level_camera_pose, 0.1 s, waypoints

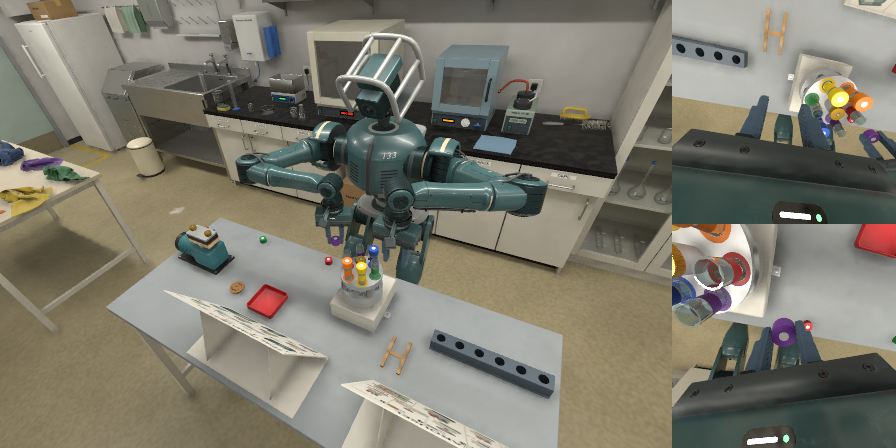R -59 721 818, -1 100 0, -100 -1 7, 30. L 107 628 617, 0 100 0, -85 0 53, 41. Base. Camera 943, -5 63 78, 100 8 0
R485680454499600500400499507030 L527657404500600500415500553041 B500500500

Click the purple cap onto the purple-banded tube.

R497669446500600499400500502001 L527657405500600500415500553041
